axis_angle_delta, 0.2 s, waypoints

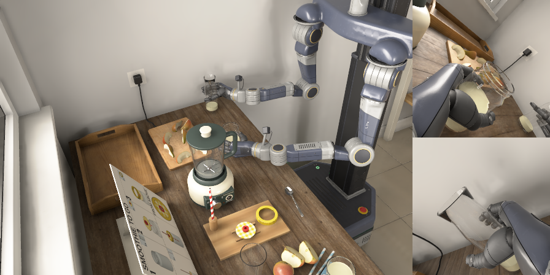R 504 -397 90, 93 -31 -22, -31 -95 3, 71, tips 15 3 124, 22 89 125, 4 89 125, -13 90 122, -27 95 107. L 541 -89 64, -5 -99 -14, -100 6 -1, 57, tips 16 -12 124, 21 -83 124, 4 -83 125, -13 -87 122, -27 -95 107. Base. Camera 1087 993 1067, -29 -71 -64, -90 43 -7

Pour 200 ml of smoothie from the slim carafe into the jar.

right position: -1.3 0.4 0.4; gripper: 7.2; thumb: 0.0 0.0 0.0; index: 0.0 0.1 0.0; middle: 0.0 0.1 0.0; ring: 0.0 0.1 0.0; little: -0.1 -0.1 0.1
left position: 0.0 0.0 1.0; rotation: -0.60 0.62 -0.50 0.4; gripper: 4.2; thumb: 0.2 -4.5 -1.3; index: 0.0 2.3 -0.3; middle: 0.0 1.5 -0.3; ring: 0.0 0.6 -0.1; little: 0.0 0.2 0.1
